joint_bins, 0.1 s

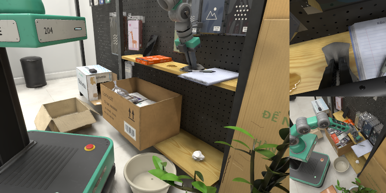R joints -33 55 19 63 -5 18 -9, 609 399 592, 31 31 -90, 71 -71 0, 9. Torso joints 388. Camera 527 -540 785, -15 92 -36, 99 16 0

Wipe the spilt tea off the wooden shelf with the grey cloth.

127 122 128 132 128 130 129 9 128
